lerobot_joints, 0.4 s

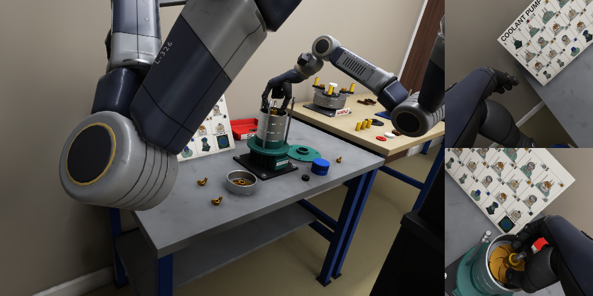R joints 39 30 -51 91 37 -74 -11, 524 -129 214, -5 9 -100, 86 51 0, 30, tips 15 24 124, 24 70 125, 7 69 125, -10 40 64, -21 39 57. L joints 92 41 -67 127 47 -94 8, 383 330 336, 0 0 -100, -100 0 0, 96, tips 15 12 123, 21 -106 124, 4 -106 125, -13 -107 122, -28 -104 102. Torso joints 708. Base. Camera -221 424 491, 81 -40 -43, -41 -91 8
{"right_j1.pos": 38.5, "right_j2.pos": 30.1, "right_j3.pos": -51.5, "right_j4.pos": 91.3, "right_j5.pos": 37.4, "right_j6.pos": -73.8, "right_j7.pos": -10.8, "right_grip.pos": 31, "right_thumb_x.pos": 14.6, "right_thumb_y.pos": 24.2, "right_thumb_z.pos": 124.4, "right_index_x.pos": 24.0, "right_index_y.pos": 69.7, "right_index_z.pos": 125.4, "right_middle_x.pos": 6.8, "right_middle_y.pos": 68.9, "right_middle_z.pos": 125.1, "right_ring_x.pos": -9.8, "right_ring_y.pos": 40.1, "right_ring_z.pos": 64.1, "right_little_x.pos": -21.5, "right_little_y.pos": 39.2, "right_little_z.pos": 56.5, "left_j1.pos": 91.9, "left_j2.pos": 41.0, "left_j3.pos": -67.0, "left_j4.pos": 127.2, "left_j5.pos": 47.3, "left_j6.pos": -94.4, "left_j7.pos": 7.8, "left_grip.pos": 100, "left_thumb_x.pos": 15.0, "left_thumb_y.pos": 12.0, "left_thumb_z.pos": 123.1, "left_index_x.pos": 21.1, "left_index_y.pos": -105.7, "left_index_z.pos": 124.2, "left_middle_x.pos": 4.0, "left_middle_y.pos": -106.2, "left_middle_z.pos": 125.3, "left_ring_x.pos": -12.6, "left_ring_y.pos": -106.9, "left_ring_z.pos": 121.5, "left_little_x.pos": -28.2, "left_little_y.pos": -104.4, "left_little_z.pos": 102.2, "t1.pos": 707.7, "forward.pos": 0.0, "left.pos": 0.0, "turn_left.pos": 0.0}

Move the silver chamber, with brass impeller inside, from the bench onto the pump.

{"right_j1.pos": 36.7, "right_j2.pos": 36.9, "right_j3.pos": -49.8, "right_j4.pos": 96.7, "right_j5.pos": 40.6, "right_j6.pos": -81.9, "right_j7.pos": -4.0, "right_grip.pos": 100, "right_thumb_x.pos": 15.6, "right_thumb_y.pos": -12.2, "right_thumb_z.pos": 122.7, "right_index_x.pos": 24.1, "right_index_y.pos": 105.6, "right_index_z.pos": 124.7, "right_middle_x.pos": 5.8, "right_middle_y.pos": 115.3, "right_middle_z.pos": 122.5, "right_ring_x.pos": -9.8, "right_ring_y.pos": 40.1, "right_ring_z.pos": 66.1, "right_little_x.pos": -21.5, "right_little_y.pos": 39.3, "right_little_z.pos": 59.7, "left_j1.pos": 91.8, "left_j2.pos": 41.1, "left_j3.pos": -66.9, "left_j4.pos": 127.1, "left_j5.pos": 47.4, "left_j6.pos": -94.5, "left_j7.pos": 7.9, "left_grip.pos": 100, "left_thumb_x.pos": 15.0, "left_thumb_y.pos": 12.0, "left_thumb_z.pos": 123.1, "left_index_x.pos": 21.1, "left_index_y.pos": -105.7, "left_index_z.pos": 124.2, "left_middle_x.pos": 4.0, "left_middle_y.pos": -106.2, "left_middle_z.pos": 125.3, "left_ring_x.pos": -12.6, "left_ring_y.pos": -106.9, "left_ring_z.pos": 121.5, "left_little_x.pos": -28.2, "left_little_y.pos": -104.4, "left_little_z.pos": 102.2, "t1.pos": 707.3, "forward.pos": 0.0, "left.pos": -0.1, "turn_left.pos": 0.0}
